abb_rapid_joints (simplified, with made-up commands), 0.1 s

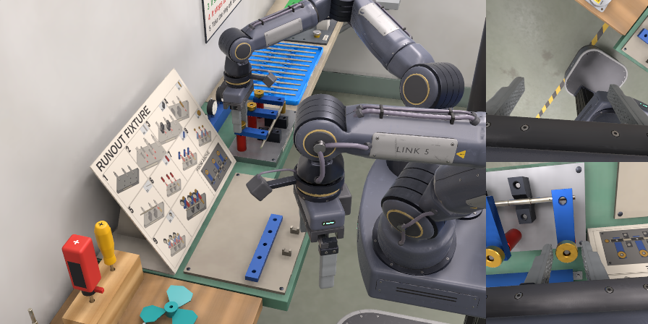R joints 35 59 63 89 -71 81 -136, 523 -209 901, 0 0 -100, 2 100 0, 37. L joints -23 -31 -33 110 -36 93 16, 210 414 1110, 0 0 -100, 42 -91 0, 110. Torso joints 516. Base. Camera 102 1078 1775, 25 -76 -59, -96 -28 -4
T_ROB_R: MoveAbsJ [35.4,58.8,62.7,88.7,-71.0,80.8,-135.9], v10, fine, tool0;
T_ROB_R: g_MoveTo 37.3;
T_ROB_L: MoveAbsJ [-23.3,-30.9,-32.7,110.3,-36.2,93.3,16.2], v10, fine, tool0;
T_ROB_L: g_MoveTo 110.0;
Set_torso [516.3];
Set_base [0.0,0.0,0.0];

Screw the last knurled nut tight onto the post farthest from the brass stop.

T_ROB_R: MoveAbsJ [35.9,59.5,64.0,88.9,-72.0,81.8,-146.8], v60, fine, tool0;
T_ROB_R: g_MoveTo 0.3;
T_ROB_L: MoveAbsJ [-23.3,-30.9,-32.7,110.3,-36.2,93.4,16.2], v10, fine, tool0;
Set_base [0.1,-0.1,0.0];
